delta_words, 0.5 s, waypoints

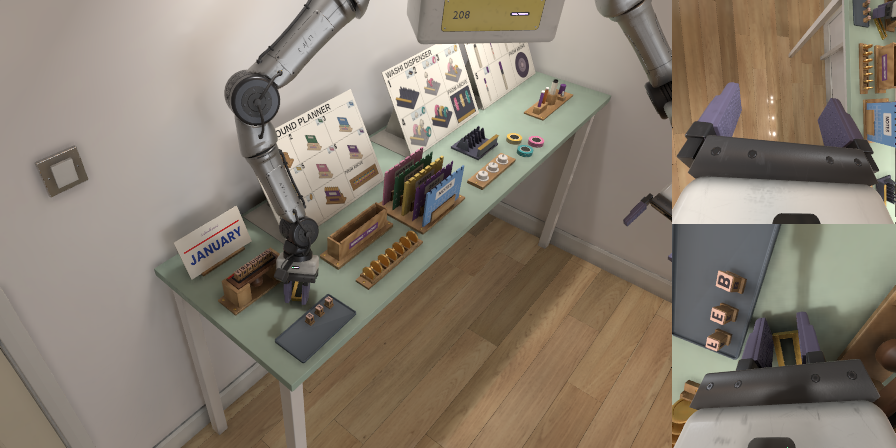R -94 1003 884, -5 91 -41, -99 1 13, 31. L 630 725 798, -66 68 -32, -58 -19 79, 94. Camera 1024, 0 66 75, 100 0 0

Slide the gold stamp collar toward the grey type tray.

R left 22 near 12 cw 20 close 31 L right 0
